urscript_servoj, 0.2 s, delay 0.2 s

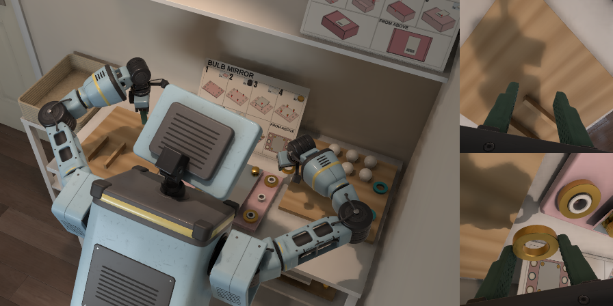R joints 133 48 -95 102 -93 66 18, 606 -199 87, 35 24 -91, -60 80 -2, 51. L joints 136 56 -81 97 99 -107 -18, 524 337 174, 1 0 -100, -87 -49 -1, 43. Torso joints 284. Base. Camera -596 -493 1470, 62 27 -74, 42 -91 2
servoj([2.3212, 0.8361, -1.6590, 1.7745, -1.6177, 1.1568, 0.3143]) # right
rq_move(138) # right
servoj([2.3783, 0.9830, -1.4180, 1.6942, 1.7213, -1.8686, -0.3112]) # left
rq_move(156) # left
set_torso([0.284])
set_base([0.000, 0.000, 0.0000])

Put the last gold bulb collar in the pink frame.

servoj([2.3245, 0.7353, -1.6573, 2.0125, -1.6844, 1.1687, 0.5496]) # right
rq_move(160) # right
servoj([2.3640, 0.9858, -1.4247, 1.6992, 1.7144, -1.8562, -0.3119]) # left
set_torso([0.290])
set_base([0.000, 0.000, 0.0001])
